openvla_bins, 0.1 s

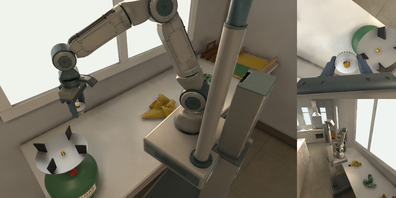R -270 40 777, 0 78 63, -18 62 -76, 53. Base. Camera 1650, -1 -78 -62

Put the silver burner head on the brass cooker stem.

124 142 115 128 117 119 93 128 128 128
